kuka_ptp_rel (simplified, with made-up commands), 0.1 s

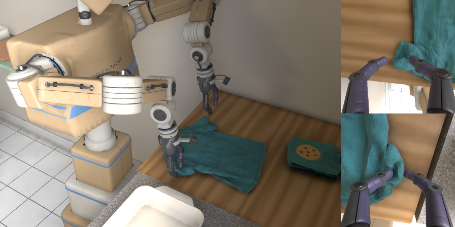R joints 103 4 -115 105 -65 -6 -83, 378 -88 920, 21 1 -98, 5 -100 0, 19, tips 0 -18 146, 0 18 146. L joints 116 20 -116 115 -71 2 -89, 393 204 991, 21 9 -97, -2 -99 -10, 37, tips 0 27 146, 0 -27 147. Torso joints 542. Base. Camera 693 -826 1720, -34 74 -58, 91 42 0

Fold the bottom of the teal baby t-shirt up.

R: PTP_REL {A1 -0.02, A2 -0.13, A3 0.02, A4 -0.18, A5 -0.01, A6 0.06, A7 -0.03}
R: GRIP(12.4)
R: SET_thumb({thumb_x 0.0, thumb_y 1.9, thumb_z -0.1})
R: SET_index({index_x 0.0, index_y -1.1, index_z 0.0})
